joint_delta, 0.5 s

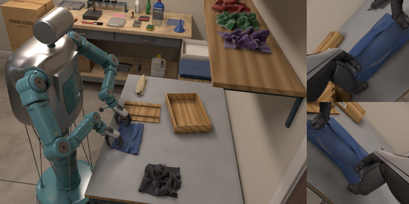R joints 37 33 -81 115 0 -79 79, 373 -91 815, 1 0 -100, 100 7 1, 36, tips 14 20 124, 21 72 126, 4 72 125. L joints 48 34 -93 114 4 -77 89, 381 95 815, 2 0 -100, -100 7 -2, 37, tips 15 -20 124, 21 -72 125, 4 -72 125. Torso joints 366. Base. Camera 673 -1177 1960, -7 80 -59, 99 13 6

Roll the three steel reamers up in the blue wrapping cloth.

R504497504484504511496482t500509500i500488500m500490500 L503499504485505513494483t500492500i500510500m500510500 B500500500
